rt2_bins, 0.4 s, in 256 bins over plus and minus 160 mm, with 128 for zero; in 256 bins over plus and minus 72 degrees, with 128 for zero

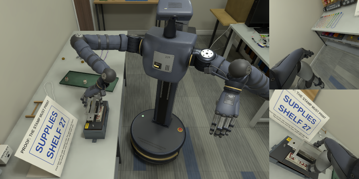R 487 -266 957, 0 0 -100, 42 -91 0, 75, tips 15 5 125, 23 96 127, 6 95 125, -10 42 57, -22 41 51. L 461 339 1114, 0 0 -100, -100 0 0, 96, tips 15 12 123, 21 -106 124, 4 -106 125, -12 -107 122, -28 -104 102. Base. Camera 998 241 1690, -66 -32 -67, -44 90 0

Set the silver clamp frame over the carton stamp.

0 137 140 114 128 128 128 94 128 128 128 128 128 128 128 128 128 128 128 128 128 128 128 128 128 128 128 128 128 0 128 128 128 128 128 128 128 128 128 128 128 128 128 128 128 128 128 128
